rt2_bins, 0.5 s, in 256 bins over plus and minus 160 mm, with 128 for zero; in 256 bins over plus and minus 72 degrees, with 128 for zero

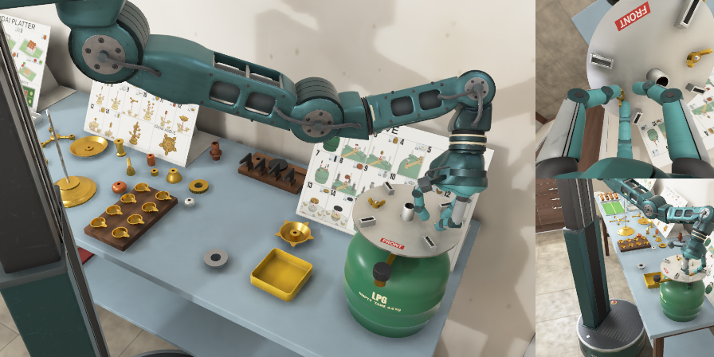R 591 -221 281, -9 10 -99, 30 95 7, 24, tips 0 -16 150, 19 11 153, -20 11 153. Base. Camera 36 -788 928, 28 74 -61, 94 -35 0

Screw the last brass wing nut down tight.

0 128 129 143 128 128 130 210 128 120 132 128 128 128 129 128 128 128 128 128
